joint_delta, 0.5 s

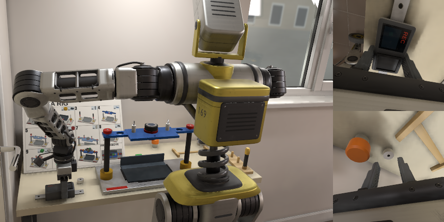R joints 69 31 -101 40 -66 50 123, 594 -283 49, 20 28 -94, -82 57 0, 40. L joints 72 83 -123 105 -110 43 -58, 272 431 21, 0 0 -100, 100 0 0, 58. Torso joints 478. Base. Camera -772 477 668, 88 -36 -30, -35 -93 8

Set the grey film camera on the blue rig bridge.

L562589574626515648495490 B500500500
